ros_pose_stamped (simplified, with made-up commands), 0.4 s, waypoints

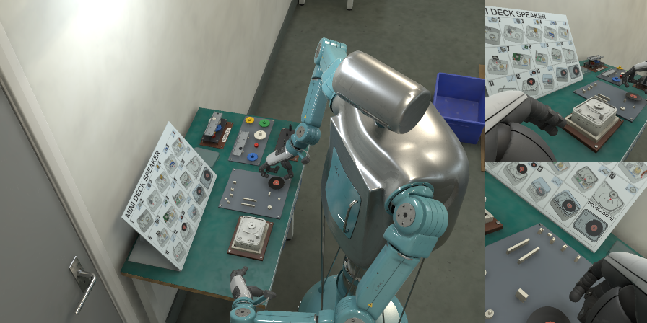R 210 -355 843, 7 18 -98, 92 -39 0, 35, tips 15 12 111, 15 81 112, 7 43 74. L 398 85 938, -64 -37 -67, -50 86 0, 96, tips 15 12 123, 21 -106 124, 4 -106 125. Base. Camera 556 856 2367, -12 -65 -75, -97 25 -6
right_pose: {position: {x: 0.2095, y: -0.3550, z: 0.8431}, orientation: {x: -0.831, y: -0.549, z: -0.079, w: 0.054}}
right_gripper: {position: 0.0350}
right_thumb: {thumb_x: 0.0147, thumb_y: 0.0124, thumb_z: 0.1106}
right_index: {index_x: 0.0149, index_y: 0.0814, index_z: 0.1119}
right_middle: {middle_x: 0.0065, middle_y: 0.0433, middle_z: 0.0737}
left_pose: {position: {x: 0.3979, y: 0.0851, z: 0.9381}, orientation: {x: 0.239, y: -0.882, z: 0.105, w: 0.391}}
left_gripper: {position: 0.0960}
left_thumb: {thumb_x: 0.0151, thumb_y: 0.0119, thumb_z: 0.1231}
left_index: {index_x: 0.0212, index_y: -0.1056, index_z: 0.1243}
left_middle: {middle_x: 0.0041, middle_y: -0.1062, middle_z: 0.1253}
base: {forward: 0.0000, left: 0.0000, turn_left: 0.000}

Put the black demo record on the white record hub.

right_pose: {position: {x: 0.2094, y: -0.3553, z: 0.8140}, orientation: {x: -0.831, y: -0.549, z: -0.077, w: 0.049}}
right_gripper: {position: 0.0346}
right_index: {index_x: 0.0149, index_y: 0.0809, index_z: 0.1116}
right_middle: {middle_x: 0.0065, middle_y: 0.0438, middle_z: 0.0734}
left_pose: {position: {x: 0.3977, y: 0.0852, z: 0.9384}, orientation: {x: 0.239, y: -0.882, z: 0.105, w: 0.391}}
base: {forward: -0.0002, left: 0.0000, turn_left: 0.000}
